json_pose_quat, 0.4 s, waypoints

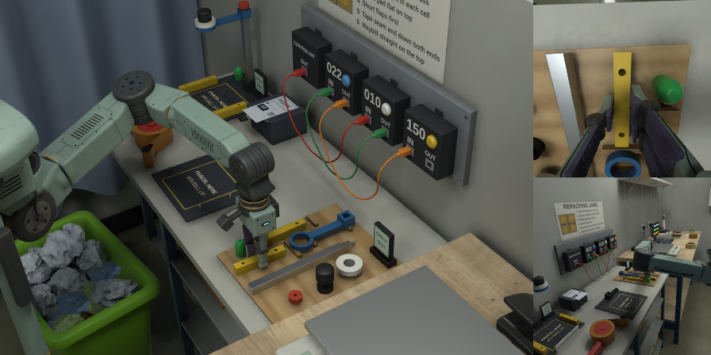R 546 -353 32, 0 0 -100, 38 92 0, 17. Camera -363 -1208 1165, 60 54 -60, 64 -77 -6
{"arm": {"position": [0.546, -0.353, 0.032], "rotation": [0.001, 0.194, 0.981, -0.001], "gripper": 0.017}}

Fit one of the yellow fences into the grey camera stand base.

{"arm": {"position": [0.550, -0.344, 0.065], "gripper": 0.012}}
